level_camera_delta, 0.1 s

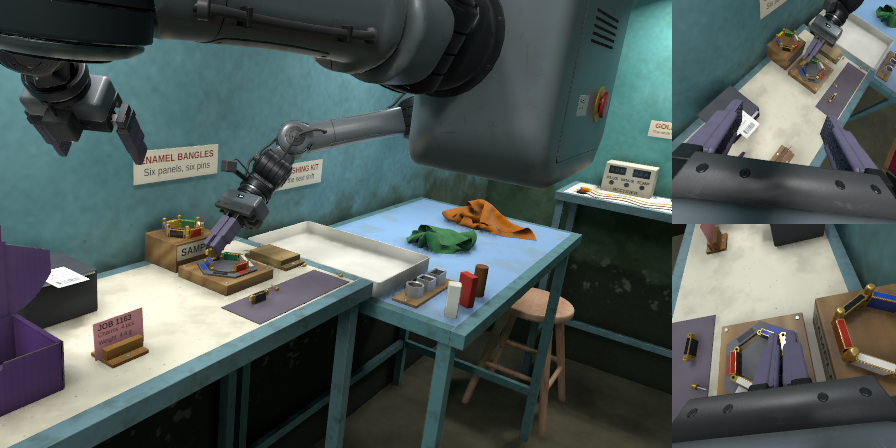R -203 376 1075, -44 64 -63, -82 0 57, 7. L -303 147 772, 5 68 73, 100 0 -7, 94. Base. Camera 436, 3 28 96, 100 -9 0

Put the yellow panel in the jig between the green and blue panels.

R500503500500500500493 L500500500 B500500500
